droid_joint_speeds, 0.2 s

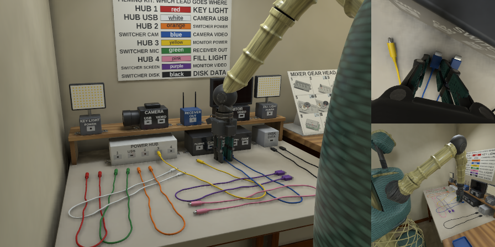R joints 132 25 9 104 -44 -34 40, 726 -336 18, 0 0 -100, -26 -97 0, 28. Torso joints 596. Base. Camera 21 451 431, 73 -63 -26, -65 -76 -1

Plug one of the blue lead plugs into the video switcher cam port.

[-0.01, 0.00, 0.00, -0.01, 0.00, 0.01, 0.00, 0.75, 0.000, 0.000, 0.000, 0.00]
